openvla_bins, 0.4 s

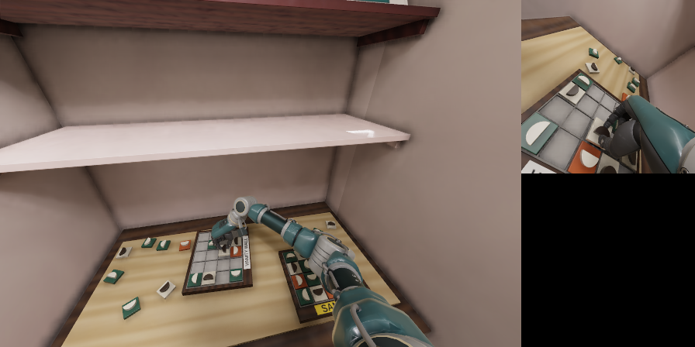R -155 303 719, 0 87 49, -99 6 -11, 6, tips 15 30 124, 16 58 125, 7 45 63, -11 43 56, -22 42 51. Base. Camera 693, 0 -87 -49

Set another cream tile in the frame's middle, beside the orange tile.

128 131 130 127 128 129 0 128 128 128 128 128 128 128 128 128 128 128 128 128 128 128 128 128 128
